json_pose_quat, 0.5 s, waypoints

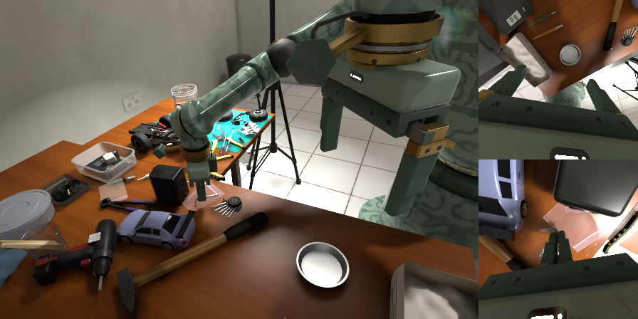R 718 -148 39, 7 0 -100, -9 -100 -1, 4. L 547 177 307, 0 0 -100, 0 -100 0, 110. Camera 729 372 495, -18 -80 -57, -96 28 -8
{"right": {"position": [0.718, -0.148, 0.039], "rotation": [0.004, -0.998, 0.045, -0.033], "gripper": 0.004}, "left": {"position": [0.547, 0.177, 0.307], "rotation": [0.000, -1.000, -0.001, 0.001], "gripper": 0.110}}

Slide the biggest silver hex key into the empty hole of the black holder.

{"right": {"position": [0.718, -0.149, 0.030], "rotation": [0.004, -0.998, 0.044, -0.034], "gripper": 0.001}}
